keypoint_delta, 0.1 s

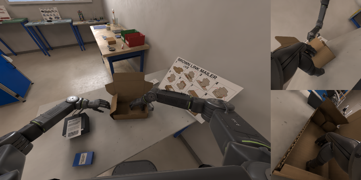R 11 595 351, -1 100 0, -99 -1 12, 66, tips 12 0 104, 17 77 106, 3 78 105, -11 79 103, -23 79 90. L -206 551 321, 62 78 1, -78 62 -5, 56, tips 13 -7 104, 17 -78 105, 3 -72 105, -10 -73 102, -23 -74 91. Base. Camera 609, 0 73 68, 100 0 0

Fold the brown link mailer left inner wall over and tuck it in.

R499511500500498500509501498t500502500i500500500m500500501r500500500l500501499 L523496499514492507502493506t500501500i500506501m500500500r500499500l500500500 B500500500
